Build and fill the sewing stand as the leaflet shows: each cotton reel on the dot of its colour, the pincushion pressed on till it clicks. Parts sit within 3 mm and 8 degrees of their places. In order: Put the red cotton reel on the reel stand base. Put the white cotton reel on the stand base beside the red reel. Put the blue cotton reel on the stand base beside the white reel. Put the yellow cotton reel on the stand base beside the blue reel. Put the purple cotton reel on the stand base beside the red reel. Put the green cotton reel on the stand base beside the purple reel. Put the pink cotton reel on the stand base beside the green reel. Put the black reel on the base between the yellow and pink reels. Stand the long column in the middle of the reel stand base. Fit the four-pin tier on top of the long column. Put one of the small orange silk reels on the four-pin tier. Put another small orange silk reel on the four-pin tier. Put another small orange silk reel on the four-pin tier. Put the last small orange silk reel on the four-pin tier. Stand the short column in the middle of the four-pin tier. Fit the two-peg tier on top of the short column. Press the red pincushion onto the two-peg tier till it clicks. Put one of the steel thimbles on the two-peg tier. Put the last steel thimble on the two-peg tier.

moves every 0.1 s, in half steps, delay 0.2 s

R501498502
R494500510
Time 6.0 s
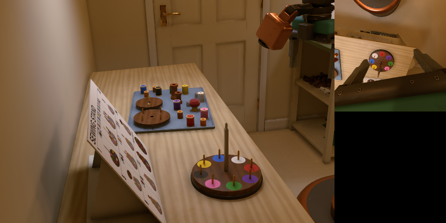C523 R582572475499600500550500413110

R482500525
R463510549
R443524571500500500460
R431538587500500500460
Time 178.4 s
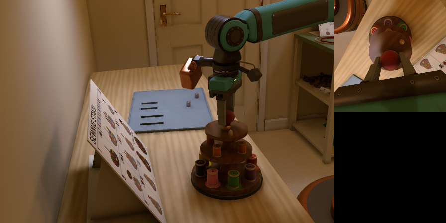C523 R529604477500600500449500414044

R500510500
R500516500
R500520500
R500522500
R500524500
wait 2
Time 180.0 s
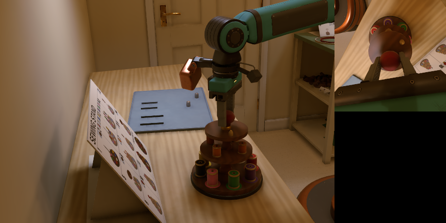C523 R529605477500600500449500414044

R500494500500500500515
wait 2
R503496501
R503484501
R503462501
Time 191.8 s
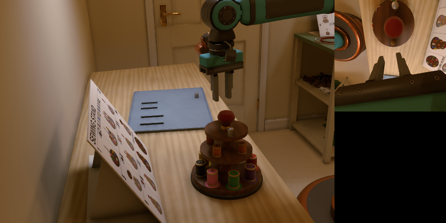C523 R528595497501600499407500462030

R493524633
R494524630
R494526630
R496526629
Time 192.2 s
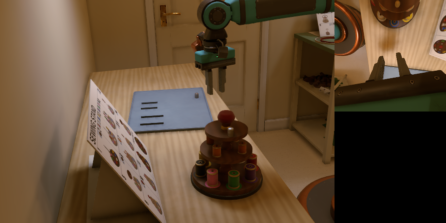C523 R527598520501600499407501462030

R494528630
R494528630
R494532630
R493532628501500502500
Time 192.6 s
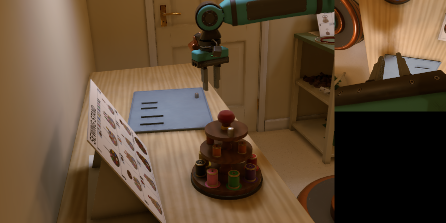C523 R525603542501600499407501462030

R493534628
R495534627
R495534627
R495536627
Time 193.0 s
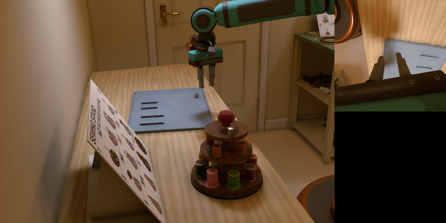C523 R524609564500600499407500462030

R493536628
R495538627
R495540627
R494540625
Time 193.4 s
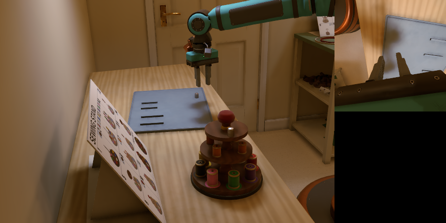C523 R522616587500600499407500462030

R494542625
R494544625
R494546625
R494550621
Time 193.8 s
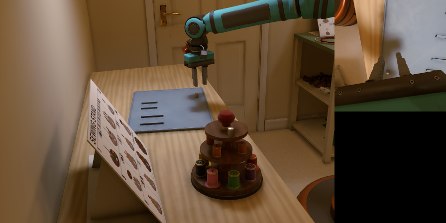C523 R521623608500600499407500462030

R494552616
R495554598
R497548572
R500534543
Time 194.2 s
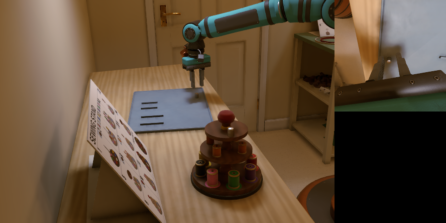C523 R520632629501600499407500462030

hold
R501504506
hold
hold
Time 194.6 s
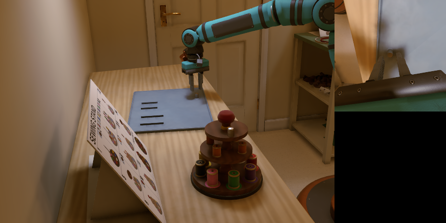C523 R519638637501600499407500462030

R503502501
R504512500501500502500
R504520500
R502526499
R502524499
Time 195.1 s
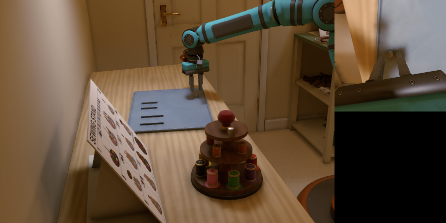C523 R519640637500600500407500462030

R502520499
R502512499
R502506499
R502502499500500500482
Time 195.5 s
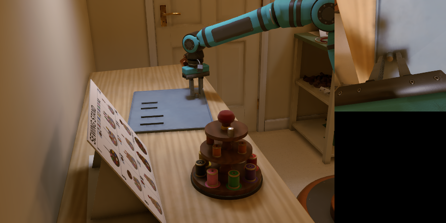C523 R519644637500600500407500462030

hold
hold
hold
R504486498
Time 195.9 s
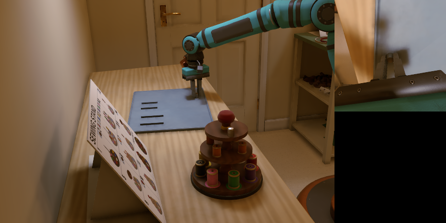C523 R519645637500600500407500462016

R503470494500500500495
R504452473
R505440441
R507434410
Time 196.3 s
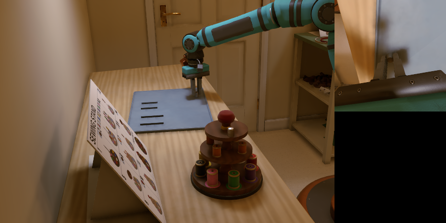C523 R519642636500600500407500462016

R509436389
R509440380
R509446375
R508448374
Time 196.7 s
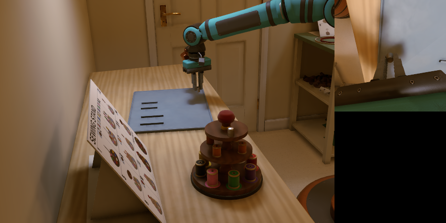C523 R520632621500600501407500462016

R508450374
R509452373
R509454373
R508456371
